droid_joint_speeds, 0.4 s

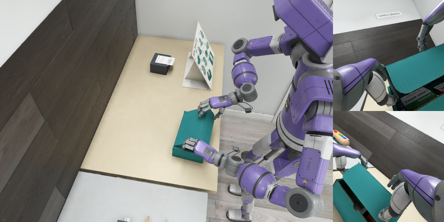R joints 63 34 -99 130 -16 -85 89, 369 3 160, 40 10 -91, 88 23 41, 70, tips 15 4 124, 21 89 126, 4 89 125, -13 89 122. L joints 12 56 -44 109 -76 -20 135, 425 164 112, 55 -42 -72, -75 13 -65, 51, tips 15 -14 124, 21 -81 125, 4 -79 125, -13 -80 122. Torso joints 524. Base. Camera 443 848 1147, 10 -64 -76, -99 -17 1

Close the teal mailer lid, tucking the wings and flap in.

[0.01, -0.02, 0.00, -0.02, 0.01, 0.00, 0.00, 0.28, 0.000, 0.000, 0.000, 0.000, 0.000, 0.000, 0.000, 0.000, 0.000, 0.000, 0.000, 0.000, 0.00, 0.00, 0.00, 0.00, 0.00, 0.00, 0.01, 0.49, -0.002, 0.001, 0.002, -0.002, 0.004, 0.001, 0.000, 0.000, 0.000, 0.000, 0.000, 0.000, -0.001, 0.000, 0.000, 0.000]
